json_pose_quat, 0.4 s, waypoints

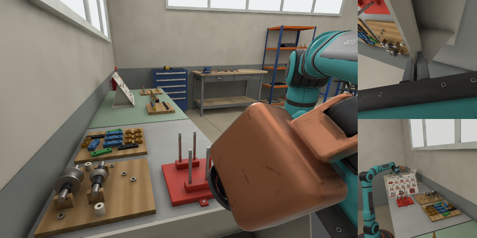R 531 397 1097, 42 -45 -79, 0 87 -50, 3. Base. Camera 667 551 1282, -23 -91 -34, -97 25 -1
{"arm": {"position": [0.531, 0.397, 1.097], "rotation": [0.209, -0.054, 0.943, -0.252], "gripper": 0.003}, "base": [0.000, 0.000, 0.000]}

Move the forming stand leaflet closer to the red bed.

{"arm": {"gripper": 0.038}, "base": [0.000, 0.000, -0.001]}
